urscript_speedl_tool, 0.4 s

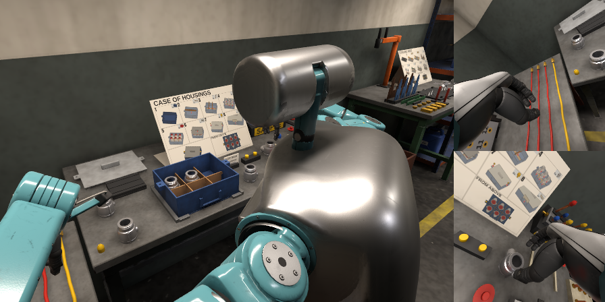R 189 504 1111, 0 100 0, -42 0 91, 58, tips 15 10 124, 21 83 126, 4 83 125. L -332 429 361, -1 100 0, 90 0 -44, 15, tips 15 -31 124, 21 -62 125, 4 -62 125. Base. Camera 1463, 0 47 88, 100 0 0

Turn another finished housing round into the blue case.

speedl(in_tool([0.002, -0.001, 0.012, 0.00, 0.00, 0.00]), a=5) # right
rq_move(99) # right
set_thumb([0.000, 0.000, 0.000]) # right
set_index([0.000, 0.000, 0.000]) # right
set_middle([0.000, 0.000, 0.000]) # right
speedl(in_tool([0.000, 0.000, 0.000, 0.00, 0.00, 0.00]), a=5) # left
rq_move(213) # left
set_thumb([0.000, 0.000, 0.000]) # left
set_index([0.000, 0.000, 0.000]) # left
set_middle([0.000, 0.000, 0.000]) # left
set_base([0.000, 0.000, 0.000])
